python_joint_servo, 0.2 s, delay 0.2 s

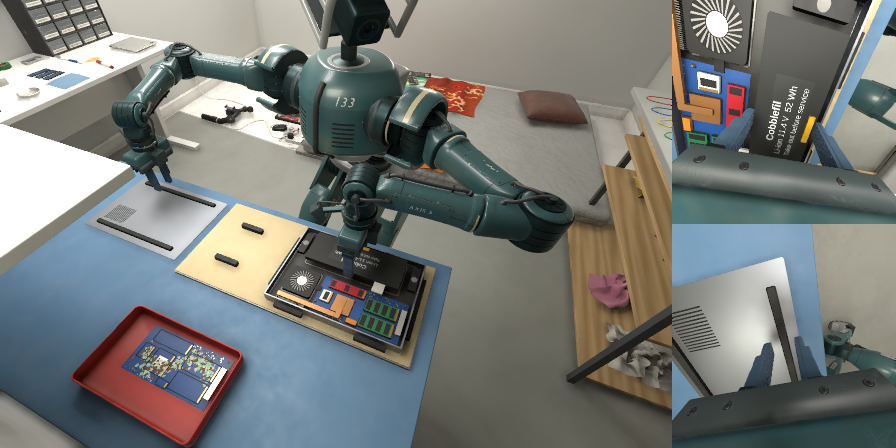R joints 99 71 -100 107 -88 87 -69, 424 -358 34, 1 0 -100, -97 -26 -1, 30. L joints 89 69 -85 138 93 -93 -6, 306 240 51, 0 0 -100, -97 -26 0, 79. Torso joints 245. Base. Camera 688 481 637, -54 -42 -73, -62 78 0
right.servo_j([1.723, 1.246, -1.746, 1.875, -1.541, 1.518, -1.208])
right.gripper.move(0.030)
left.servo_j([1.562, 1.204, -1.480, 2.405, 1.630, -1.631, -0.105])
left.gripper.move(0.079)
torso.move(0.245)
base.move(0.000, 0.000, 0.000)

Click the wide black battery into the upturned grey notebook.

left.servo_j([1.530, 1.204, -1.502, 2.413, 1.576, -1.614, -0.099])
left.gripper.move(0.070)
